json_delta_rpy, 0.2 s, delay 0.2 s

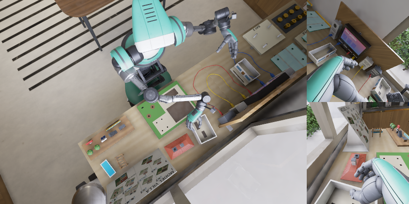R 697 -45 106, 65 -11 -75, -17 -99 -1, 31, tips 15 24 124, 21 70 125, 4 70 125, -12 70 122, -28 72 109. L 446 313 336, 55 -72 -43, -67 -68 29, 96, tips 15 12 123, 21 -106 124, 4 -106 125, -13 -107 122, -28 -104 102. Base. Camera 640 -355 1261, -21 15 -97, 57 82 1

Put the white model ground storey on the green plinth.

{"right": {"position": {"x": 4.7, "y": -1.9, "z": -13.4}, "rotation": {"roll": -0.2, "pitch": 0.7, "yaw": -0.5}}}
